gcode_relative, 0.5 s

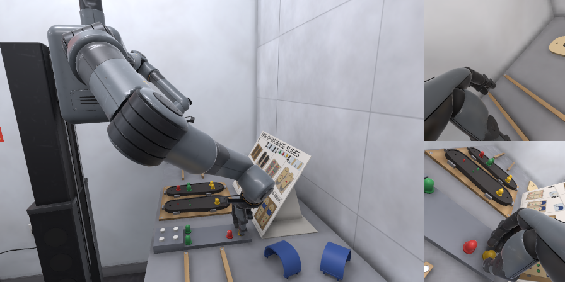R 429 -198 38, 0 1 -100, 14 99 1, 20, tips 17 29 123, 25 65 124, 6 65 124, -13 41 66. L 360 404 172, 0 0 -100, -40 -92 0, 96, tips 17 12 122, 29 -106 124, 6 -107 125, -13 -40 67. Base. Camera 174 -812 479, 26 94 -23, 96 -27 -3

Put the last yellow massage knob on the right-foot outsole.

T1 G91 G1 X0.2 Y0.2 Z-4.2 A0.0 B0.0 C0.0 S11.1
T1 M100 (thumb) -0.1 5.2 0.0
T1 M100 (index) 0.4 -4.3 0.0
T1 M100 (middle) 0.0 -5.3 0.0
